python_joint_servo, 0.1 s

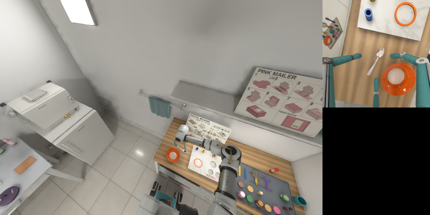R joints 88 16 -113 94 86 -74 -79, 545 -11 66, -4 -12 -99, -93 36 -1, 98, tips 0 -57 195, 47 27 195, -47 27 195. Torso joints 441. Base. Camera 56 24 1165, 62 25 -75, 36 -93 0
arm.servo_j([1.529, 0.274, -1.970, 1.647, 1.500, -1.291, -1.374])
arm.gripper.move(0.098)
arm.move_thumb(0.000, -0.057, 0.195)
arm.move_index(0.047, 0.027, 0.195)
arm.move_middle(-0.047, 0.027, 0.195)
torso.move(0.441)
base.move(0.000, 0.000, 0.000)

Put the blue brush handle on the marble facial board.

arm.gripper.move(0.174)
arm.move_thumb(0.000, -0.090, 0.200)
arm.move_index(0.083, 0.047, 0.200)
arm.move_middle(-0.083, 0.048, 0.200)
